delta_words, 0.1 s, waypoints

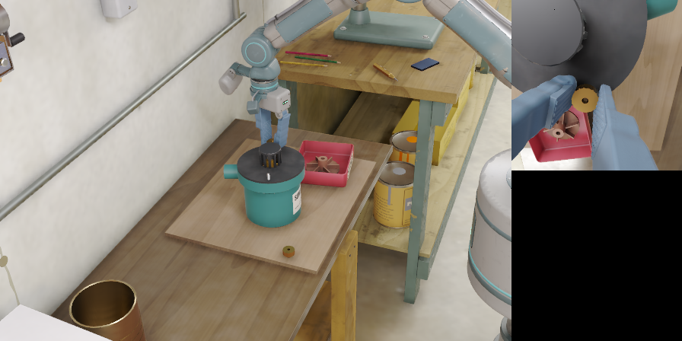R -23 847 1405, 1 100 -1, -76 1 65, 23. Base. Camera 1017, -4 55 83, 100 6 0

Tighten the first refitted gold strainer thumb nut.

R left 4 away 1 cw 1 open 7 B500500500
